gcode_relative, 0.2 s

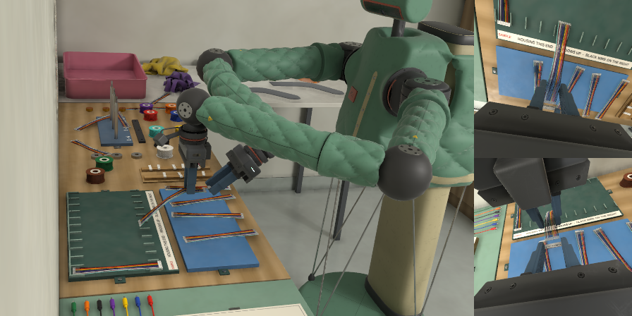R 721 365 915, 77 0 -64, 0 -100 0, 32. L 781 365 917, 0 0 -100, -1 -100 0, 26. Base. Camera 1077 1687 1545, -28 -89 -37, -96 26 9

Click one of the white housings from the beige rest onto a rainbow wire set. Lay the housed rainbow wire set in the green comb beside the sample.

T1 G91 G1 X4.1 Y-0.1 Z-0.6 A-0.7 B0.4 C-0.5 S0.0
T2 G91 G1 X0.0 Y0.0 Z0.0 A0.0 B0.0 C0.0 S16.0
